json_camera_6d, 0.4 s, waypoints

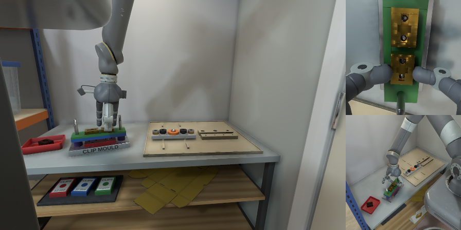R -255 51 666, -10 98 19, -38 -21 90, 26, tips 0 -27 158, 30 94 176, 0 22 159, -30 94 176. Camera 292, 1 -97 -25
{"arm": {"position": [-0.255, 0.051, 0.666], "rotation": [-0.921, -0.019, -0.390, -0.377, -0.214, 0.901], "gripper": 0.026, "thumb": [0.000, -0.027, 0.158], "index": [0.030, 0.094, 0.176], "middle": [0.000, 0.022, 0.159], "ring": [-0.030, 0.094, 0.176]}}

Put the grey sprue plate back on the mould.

{"arm": {"position": [-0.255, 0.034, 0.661], "rotation": [-0.921, -0.017, -0.389, -0.377, -0.209, 0.902], "gripper": 0.036, "thumb": [0.000, -0.031, 0.158], "index": [0.030, 0.114, 0.165], "middle": [0.000, 0.027, 0.159], "ring": [-0.030, 0.115, 0.164]}}
